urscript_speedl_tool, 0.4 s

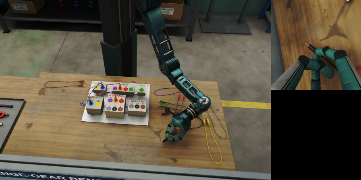R 163 983 497, -53 77 -36, 63 64 44, 14, tips 0 29 105, 7 4 148, -8 5 150. Base. Camera 1866, 0 77 63, 100 0 0

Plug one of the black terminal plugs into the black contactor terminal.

speedl(in_tool([0.000, 0.011, 0.014, 0.00, 0.00, 0.00]), a=5)
rq_move(255)
set_thumb([0.000, 0.000, 0.000])
set_index([0.000, 0.000, 0.000])
set_middle([0.000, 0.000, 0.000])
set_base([0.000, 0.000, 0.000])
